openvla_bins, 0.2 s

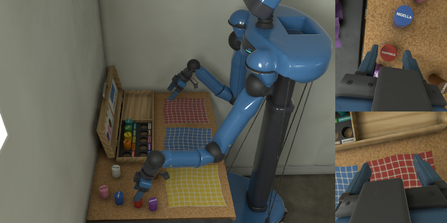R 17 -107 2129, -57 67 48, -3 -60 80, 94. L -134 361 1602, -38 74 55, -3 -61 79, 54. Base. Camera 2154, 1 -80 -60

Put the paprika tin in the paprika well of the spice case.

128 128 128 128 128 128 255 128 141 136 128 128 128 148 128 128 128
